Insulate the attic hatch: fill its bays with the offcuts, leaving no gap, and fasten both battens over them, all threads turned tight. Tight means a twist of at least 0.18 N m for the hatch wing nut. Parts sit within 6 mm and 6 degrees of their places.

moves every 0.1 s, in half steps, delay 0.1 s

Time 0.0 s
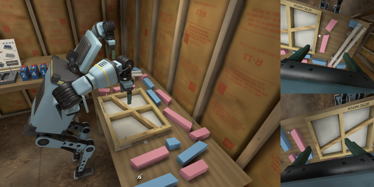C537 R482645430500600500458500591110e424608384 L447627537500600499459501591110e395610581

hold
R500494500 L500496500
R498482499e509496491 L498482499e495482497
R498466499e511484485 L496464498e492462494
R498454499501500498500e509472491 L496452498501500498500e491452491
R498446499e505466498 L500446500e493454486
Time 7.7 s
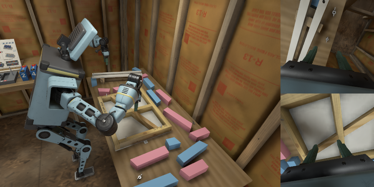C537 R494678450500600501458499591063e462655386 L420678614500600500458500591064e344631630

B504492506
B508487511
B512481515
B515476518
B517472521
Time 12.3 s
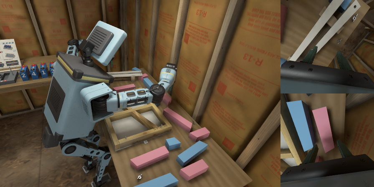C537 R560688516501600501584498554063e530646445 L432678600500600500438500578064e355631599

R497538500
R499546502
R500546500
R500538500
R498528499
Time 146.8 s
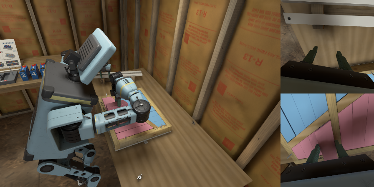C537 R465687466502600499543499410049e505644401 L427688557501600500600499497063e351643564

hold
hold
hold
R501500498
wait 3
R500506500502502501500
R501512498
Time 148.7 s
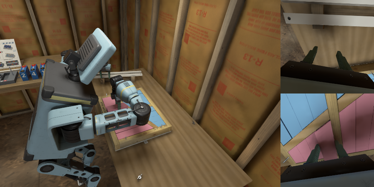C537 R465693465501600500542500409049e506648400 L427688557501600500600499497063e351643564

R500530500
R500526500
R500520500
hold
R500504500500500500514
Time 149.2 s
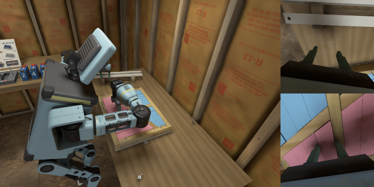C537 R465700465501600501542500409049e506652400 L427688557501600500600499497063e351643564

hold
hold
hold
R501500498
R501494498
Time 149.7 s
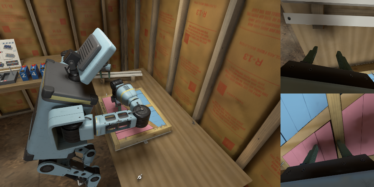C537 R465700466501600501542500409062e506652400 L427688557501600500600499497063e351643564

R500484500
R500468500e502474501
R500458500
R500462500
R500476500
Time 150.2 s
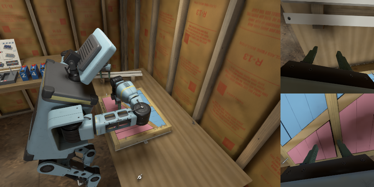C537 R465693465501600501542500409063e506647400 L427688557501600500600499497063e351643564

R500488500
hold
hold
hold
R500488500500500500481 L497500503500494500481
R500472500 L495500507500486500500
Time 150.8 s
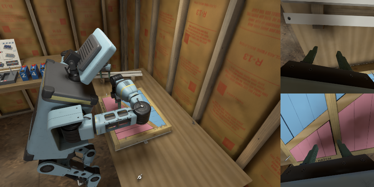C537 R465690465501600500542500409063e506646400 L427688557501600500600499497063e351643564

R508456497500506500500 L491500511500472500500
R522448494500514500500 L487498516500460500500
R548464484500528500500 L482498523500446500500
R574484475500544500500 L478500525500436500500
R598498468500558500500 L476500527500432500500
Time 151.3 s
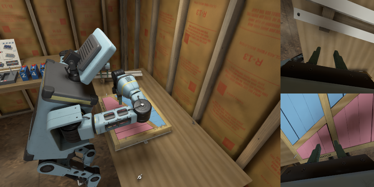C537 R470680464502600501531500405044e507640397 L424688561501600500596499528044e347643563

R613500464500568500500 L475498528500430500500
R620500460498572499500e514496428 L477498529500430500500
R622500459498572499500e509494439 L477498529500430500500
R622500459500572500500e506496446 L475500528500430500500
R621502461500572500500 L475500528500430500500
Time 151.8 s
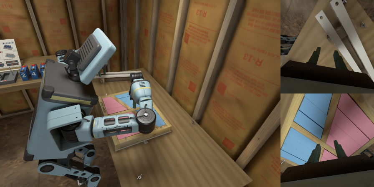C537 R500679454501600500470501405044e511640379 L418688569501600500559500581044e341641560

R619500462499572497500 L475498528500432500500e486502492
R614500462499570497500 L477498527500434500500e488504493
R601498467501560498500 L481498524500442500500e490500493
R581498474500546500500 L483500519500454500500e492496494
R554500482498532499500 L488500512500468500500e491502496
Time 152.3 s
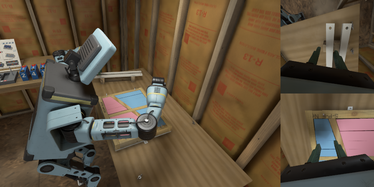C537 R531679445501600500418501443044e512640371 L412687576501600500501500600044e337641557

R533500490499520497500 L492500508500480500500
hold
R503502499500502500500
hold
L500498500
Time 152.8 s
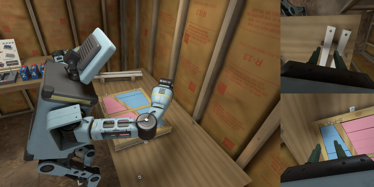C537 R540679442502600500409501458044e512639371 L410687578500600500484500599044e335641557

hold
hold
hold
R499500502
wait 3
L501514498
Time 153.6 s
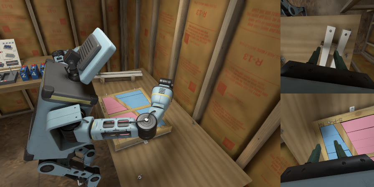C537 R539679442502600500409502458044e512639371 L410687578500600500484500599044e335641557

L501528498
L499540497
L499544497
L499536497
L500526500
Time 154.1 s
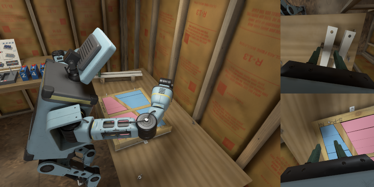C537 R539679442502600500409501458044e512639371 L410695578500600500484500599044e335641557

L500514500
hold
hold
L500498500500498500475
hold
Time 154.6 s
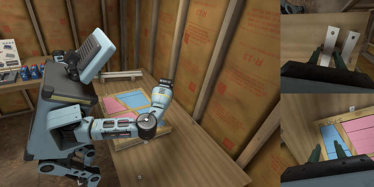C537 R539679442502600500409501458044e512639371 L410699577500600500484500599043e335641557

L500500500
hold
hold
L500496500
L500490500
L500478500
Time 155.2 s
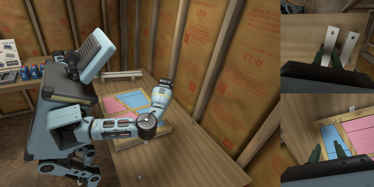C537 R539679442502600500409501458044e512639371 L410698577500600500484500599027e335641557

L502468501
L500464500
L500466500
L500474500
L502486501
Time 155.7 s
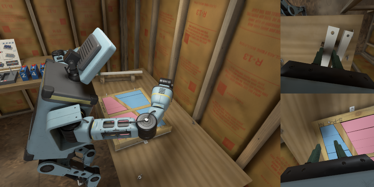C537 R539679442502600500409501458044e512639371 L410690577500600500484500599027e335641557

L502494501
L500498500
hold
L500500500501500498500
hold
L500500500501502498500
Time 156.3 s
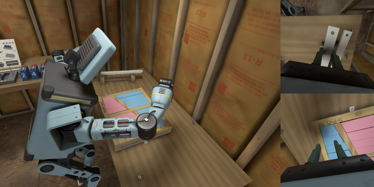C537 R539679442502600500409501458044e512639371 L410688578500600500484500599027e335641557

L504498500501506498500
L510498498500512500500
L522500494500520500500
L533500490500530500500
L544500484501536498500
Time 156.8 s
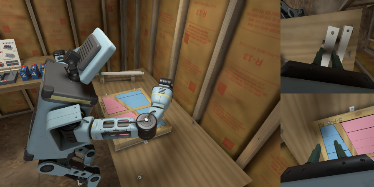C537 R539679442502600500409502458044e512639371 L412688577500600500493500600027e337641558

L556500476501540498500
L568500468501540498500
L575500462498540499500
L580500456498538499500
L587500450501538498500
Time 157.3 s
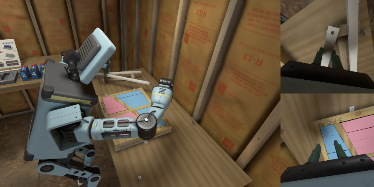C537 R539679442502600500409501458044e512639371 L430689568500600500533500594027e351643564

L594500444501538498500
L598500440499538497500e605510514
L598500438499534497500e608506507
L598500438499532497500e614506499
L599502436499532497500e615506491
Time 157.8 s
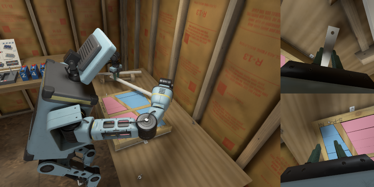C537 R539679442502600500409501458044e512640371 L456689553500600500563500578027e378646569

L599504436499530497500e612504483
L597502435501528498500
L598502433501526498500
L596504434498524499500
L593502435498524499500
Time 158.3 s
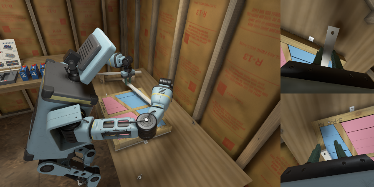C537 R539679442502600500409501458044e512639371 L483689535500600500582500558027e408648563

L584502442499522497500
L573504451499518497500e572494455
L555502463499512497500e555492463
L540500472501510498500e539494471
L531502478499508497500
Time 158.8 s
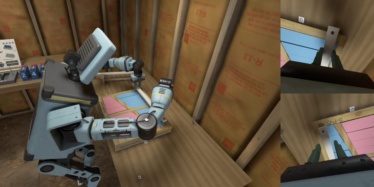C537 R540679442502600500409501458044e512639371 L502690521500600500590500543027e430647551

L524500484498506499500
L513502490
hold
hold
hold
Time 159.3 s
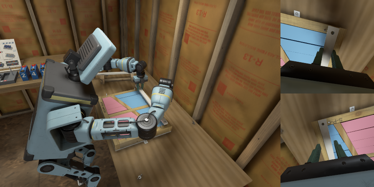C537 R540679442502600500409501458044e512639371 L506691518500600500592500540027e435647547

R500514500
R500528500
R501538498
R501540498
R498534499
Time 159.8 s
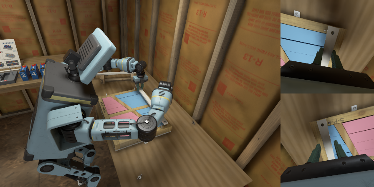C537 R540685442502600500409501458044e512642371 L506691518500600500592500540027e435647547

R498526499
hold
hold
R500500500500500500474
hold
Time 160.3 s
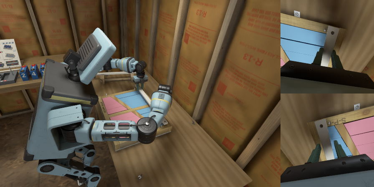C537 R539689442502600500409501457044e512645370 L506691518500600500592500540027e435647547

hold
hold
hold
hold
R493500497 L493498497
R483500493 L483500493
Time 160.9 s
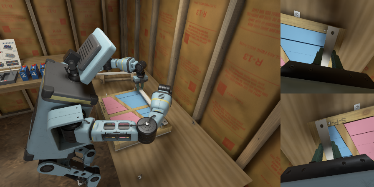C537 R539689442502600500409501457027e512645370 L506691518500600500592500540027e435647547

R480500491 L480500491
R480502491 L480502491
R488502493 L488502493
R495504496 L493504495
R498506499 L498506499
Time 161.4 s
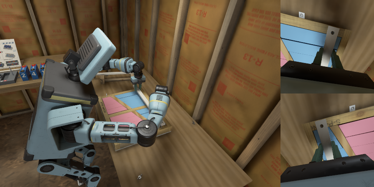C537 R535690440502600500410502457027e512646366 L502691516500600500592500540027e432648549

R499510502 L500510500
R500512500 L500512500
R500512500 L500512500
hold
hold
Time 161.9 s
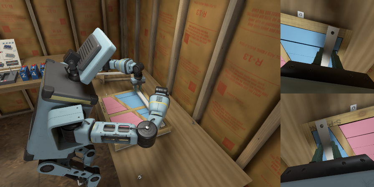C537 R535693440502600500410501457027e512647366 L501694516500600500592500540027e432649549

hold
R500510500e500498496 L500510500
R500520500 L500520500
R500522500 L500522500
R500518500 L500518500
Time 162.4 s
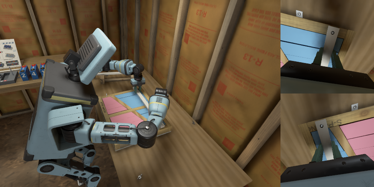C537 R535695440501600500410501457027e512647366 L501697516500600499592500540027e432651549

R500516500 L500514500
R500510500 L500510500
R500504500
R500500500500500500517 L500502500500500500517
hold
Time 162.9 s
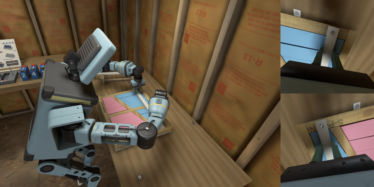C537 R535698440502600500410501457027e512649366 L501699516500600500592500540030e432653549

hold
R500500500
L500498500
R500492500 L500490500
R500480500 L500478500
R500462500 L498464499
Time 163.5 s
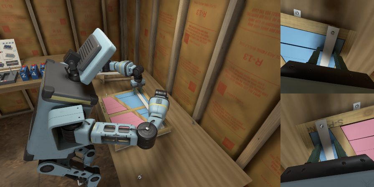C537 R535698440501600500410501457044e512649366 L501699516500600500592500540044e432652549

R498454499 L498454499e502472501
R498460499 L500458500
R500474500 L500472500
R500488500 L501488498
hold
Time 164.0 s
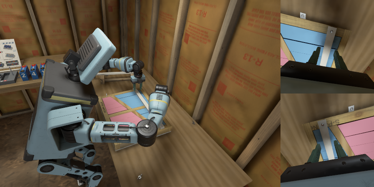C537 R535688440502600500410501457044e512645366 L501689516500600500592500540044e432647549

hold
hold
B496500500
B484499501
B468498502
B459497503
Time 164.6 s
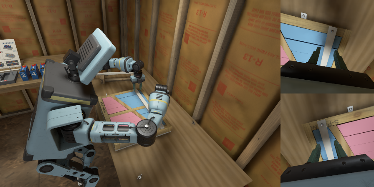C537 R533688439501600500410501457044e509644365 L500689515500600499592500540044e430647548

B459497503
B470498503
B487499501
hold
hold
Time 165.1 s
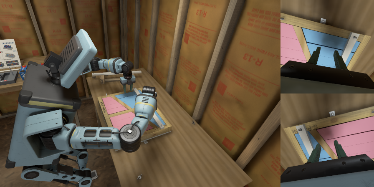C537 R516687432502600500410502456044e495644358 L482688507501600500591499541044e413647541

hold
hold
hold
hold
hold
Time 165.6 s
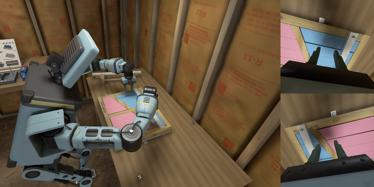C537 R517687432502600500410501457044e495644359 L483688508500600500591500541044e414647541

R500496500 L492500509500496500500
R498490499 L480498522500490500500
R497480501 L460498541500480500500
R498474499 L442500562500472500500
R493470497 L427500581500464500500
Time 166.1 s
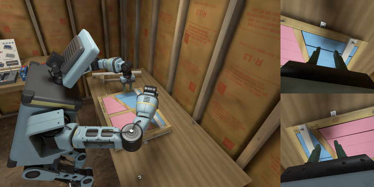C537 R517685432502600500410501457044e495644359 L479688513500600500588500548044e409647545

R484472493 L416498592500458500500
R473478488 L412496595500456500500e395494545
R463486484 L411498594499456502500e394492537
R454494480 L411498594499456502500e394494528
R445498476 L412498597500456500500
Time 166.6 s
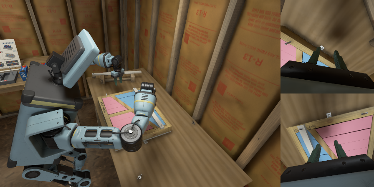C537 R513680430502600500410502457044e495641355 L459688535501600500567499575044e383647557

R440502473 L412500597500458500500
R438500473 L412498597500458500500
R438500473e495496467 L412498597499456502500
R440500473499502502500 L412498595501456503500
R447500477 L412498595502456501500
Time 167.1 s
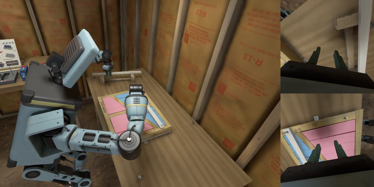C537 R495679422502600500410502457044e494641346 L433688564501600499527501596044e356646560

R454500480 L415498594500456500500
R463500484 L424498584500462500500
R473500488 L436498570502468501500
R482500492 L455500548502478501500
R489500495 L474500530500488500500
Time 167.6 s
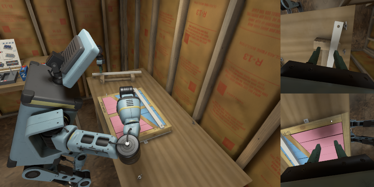C537 R485680417502600500410502457044e493642342 L413687585501600499493501600044e341645557

L487500514500494500500
hold
R500500500
hold
hold
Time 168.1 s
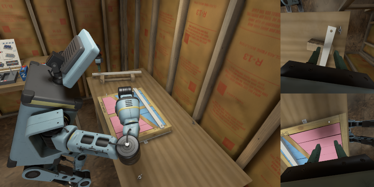C537 R483680416502600500410501457044e493642341 L408687591501600500484501599044e339644557

hold
L500512500
L500526500
L500540500
L500544500
L500538500
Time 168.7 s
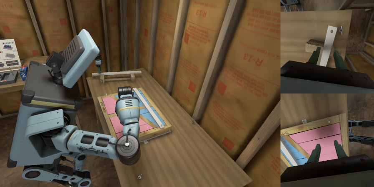C537 R483680416502600500410501457044e493642341 L408692591501600500484501599044e338645557

L500526500
L500512500
L500504500
hold
L500500500500502500474
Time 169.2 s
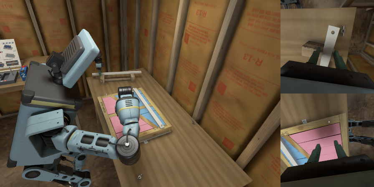C537 R483680416502600500410501457044e493642341 L408698591501600500484501599044e338645557

hold
hold
hold
hold
L500494500
L500488500
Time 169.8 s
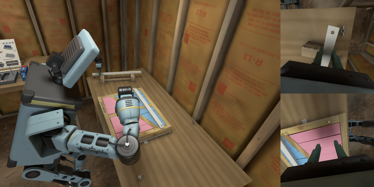C537 R483680416502600500410501457044e493642341 L408698591501600500485501599027e338645557

L500478500
L500470500
L501464498
L503466499
L502474501
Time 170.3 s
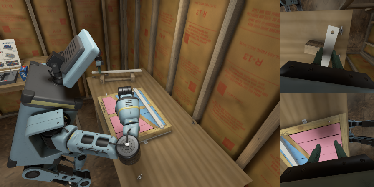C537 R483680416502600500410501457044e493642341 L408692591500600500485501599027e338645557

L500484500
hold
hold
hold
L499500502501504498500
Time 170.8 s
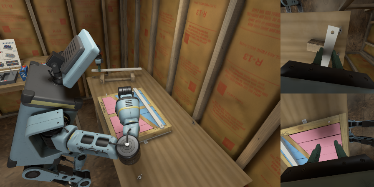C537 R483680416502600500410501457044e493642341 L408688591501600500485501599027e339645557

L499500502501512498500
L501500498500524500500
L503498493500534500500
L509498480501538498500
L513500466501538498500
